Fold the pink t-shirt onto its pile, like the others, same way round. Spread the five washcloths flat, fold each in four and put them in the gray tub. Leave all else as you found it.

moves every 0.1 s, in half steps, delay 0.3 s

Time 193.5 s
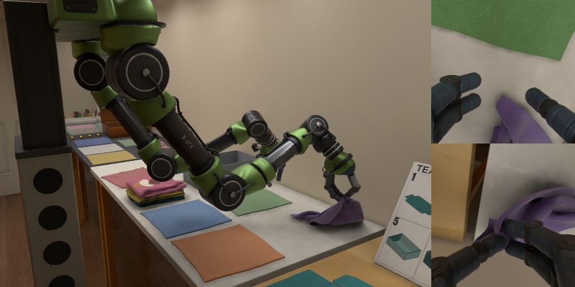C512 R595599511521597514425507566000t500494640i512508644m488508644e498580478 L549601564508600504579491561043t500531645i512470647m488471647e451580552

R471456480501496490500
R470456478501496490500
R470456478501496490500
R472458479501496490500
R481470485
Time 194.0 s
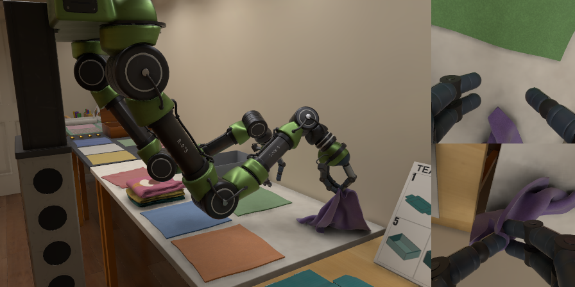C512 R589589506528595516424512563000t500494640i512508644m488508644e493583475 L549601564508600504579491561043t500531645i512470647m488471647e451580552

Ri500482491
hold
hold
hold
hold
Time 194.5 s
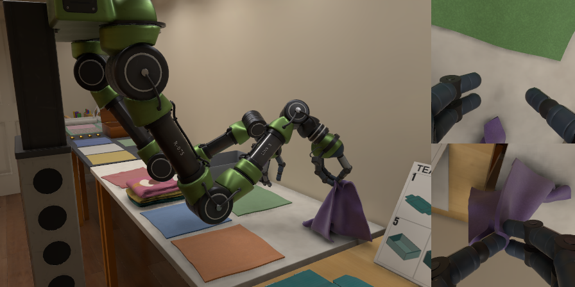C512 R585583503533593518423515562000t500494640i512508644m488508644e491585473 L549601564508600504579491561043t500531645i512470647m488471647e451580552

hold
hold
hold
hold
hold
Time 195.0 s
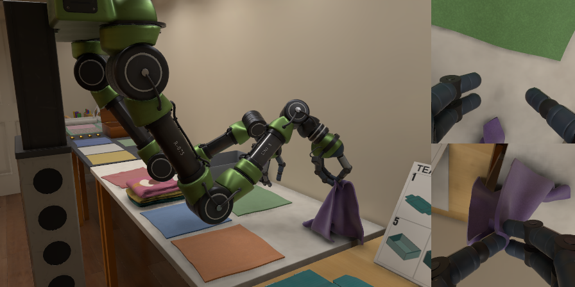C512 R585583503532593518423515562000t500494640i512508644m488508644e491585473 L549601564508600504579491561043t500531645i512470647m488471647e451580552

hold
hold
hold
hold
hold
